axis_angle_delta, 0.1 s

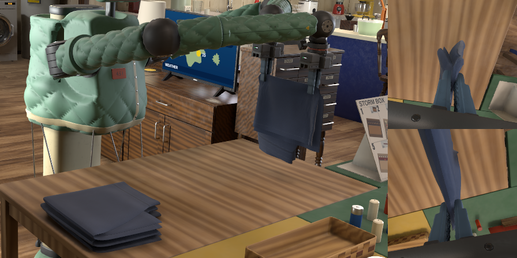R 927 27 331, 0 0 -100, 29 96 0, 8. L 720 89 330, 0 0 -100, 29 96 0, 7. Base. Camera 1678 -1734 694, -54 80 -27, 81 58 7

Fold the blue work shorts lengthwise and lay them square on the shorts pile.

right position: 0.3 1.0 0.0; rotation: -0.03 0.03 1.00 2.0; gripper: 0.7
left position: 0.0 0.3 0.1; rotation: -0.03 0.03 1.00 2.0; gripper: 0.6
base: 0.0 0.0 0.0
